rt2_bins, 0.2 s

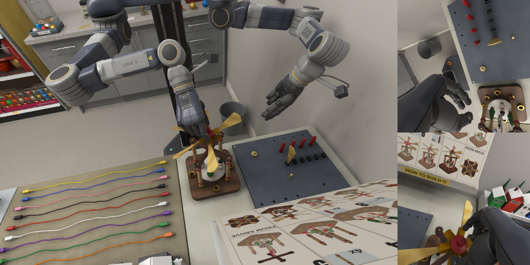R 502 42 266, 4 31 -95, 98 -19 -2, 33, tips 15 14 124, 15 80 125, 6 44 75, -10 41 66, -21 39 60. L 469 251 245, 13 -82 -56, 48 -45 76, 10, tips 15 -34 125, 24 -59 126, 6 -59 126, -10 -40 66, -22 -39 59. Base. Camera 883 -16 708, -65 5 -76, 19 98 -9

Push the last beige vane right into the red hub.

0 128 128 128 128 128 101 168 128 128 128 128 128 128 128 128 128 128 128 128 128 128 128 137 137 124 154 126 115 228 128 128 128 128 128 128 128 128 128 128 128 128 128 128 128 128 128 128
